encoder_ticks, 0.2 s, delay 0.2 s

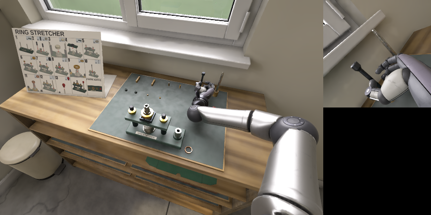R joints 86 55 65 94 -8 77 33, 642 -326 881, 100 0 1, 0 -99 -10, 8, tips 15 25 90, 15 55 92, 5 36 62, -8 34 55. Torso joints 668. Base. Head -12 49. Camera 128 -18 1339, 65 -14 -75, -21 -98 0
3027,2673,2791,3115,1962,2929,2420,8,15,25,90,15,55,92,5,36,62,-8,34,55,668,0,0,2048,1910,2600

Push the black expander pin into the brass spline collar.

3080,2722,2798,3211,1985,2963,2365,8,15,24,90,15,55,92,5,36,63,-8,34,54,668,0,0,2048,1910,2600
